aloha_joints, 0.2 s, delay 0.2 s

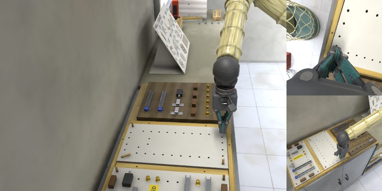R joints 129 37 58 123 -66 -70 -9, 581 -85 68, 0 -1 -100, 99 -14 0, 0. Torso joints 546. Base. Camera 770 837 777, 8 -85 -52, -100 -4 -9
[2.259, 0.637, 1.008, 2.149, -1.159, -1.220, -0.152, 0.00, 0.546, 0.000, 0.000, 0.000]

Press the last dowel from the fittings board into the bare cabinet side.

[2.260, 0.648, 1.005, 2.154, -1.158, -1.208, -0.159, 0.00, 0.545, 0.000, 0.000, 0.000]
